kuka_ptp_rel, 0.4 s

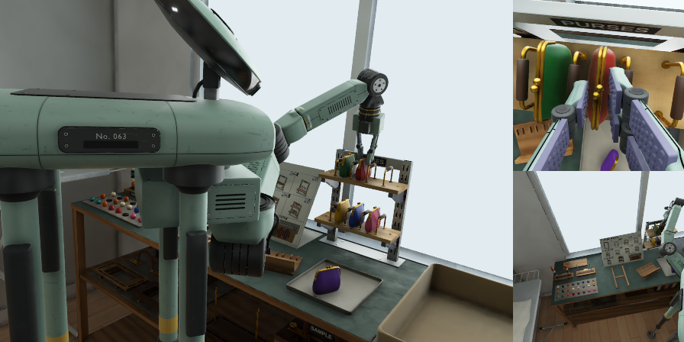R joints -65 116 69 62 90 108 -37, 753 330 1134, 21 23 -95, 61 -79 -6, 19. Torso joints 596. Base. Camera -20 -711 1354, 35 91 -23, 94 -35 6

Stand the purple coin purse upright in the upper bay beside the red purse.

PTP_REL {A1 0.89, A2 1.82, A3 -0.36, A4 -2.49, A5 -0.56, A6 1.31, A7 1.32}
